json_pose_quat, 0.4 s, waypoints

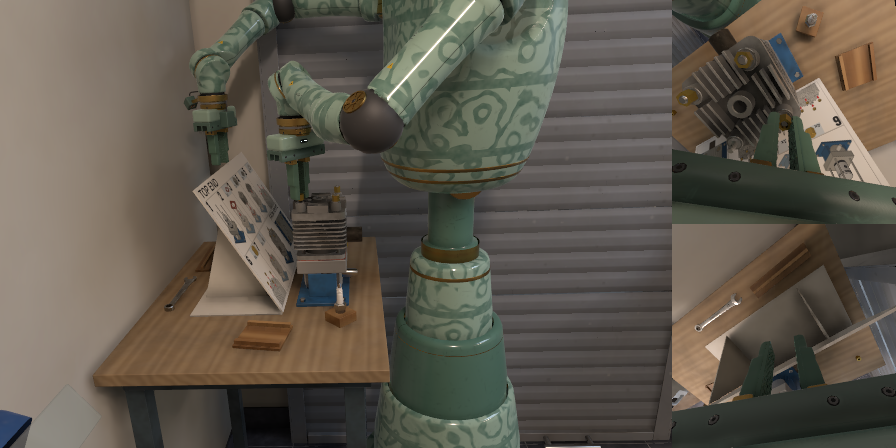R 477 -274 271, 0 0 -100, -58 -82 0, 24. L 325 -13 234, 0 0 -100, 85 52 0, 12. Base. Camera 461 979 485, -20 -93 -31, -97 22 -4
{"right": {"position": [0.477, -0.274, 0.271], "rotation": [0.001, 0.953, -0.303, 0.000], "gripper": 0.024}, "left": {"position": [0.325, -0.013, 0.234], "rotation": [0.000, 0.488, 0.873, -0.002], "gripper": 0.012}, "base": [0.000, 0.000, 0.000]}

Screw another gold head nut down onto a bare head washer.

{"right": {"position": [0.477, -0.273, 0.272], "rotation": [0.001, 0.953, -0.304, 0.002]}, "left": {"rotation": [0.003, 0.822, 0.570, 0.003], "gripper": 0.009}}
